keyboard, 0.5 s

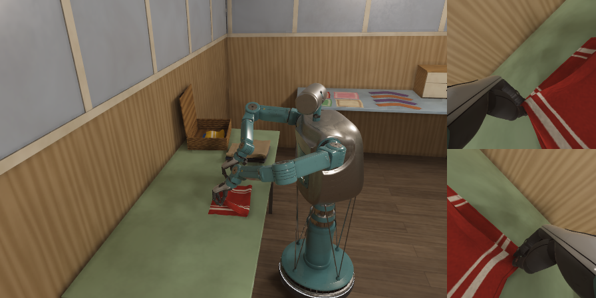R -2 980 1663, 0 100 0, -98 0 17, 0, tips 16 39 124, 21 50 125, 4 46 125. L -44 980 1418, 0 100 0, 98 0 -17, 0, tips 13 -45 124, 22 -48 125, 7 -50 125. Base. Camera 1040, -1 43 90, 100 3 0

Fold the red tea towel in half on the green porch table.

R> a24 f25 w2 L> a21 f24 w2
